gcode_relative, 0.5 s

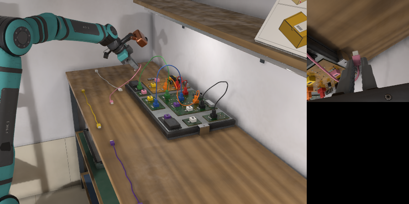R 897 204 96, 61 -19 -77, 58 77 26, 13. Base. Camera -136 -1011 616, 63 66 -41, 72 -69 -1

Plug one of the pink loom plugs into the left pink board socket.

G91 G1 X26.4 Y-84.2 Z-1.3 A-12.4 B-0.5 C7.6 S0.0
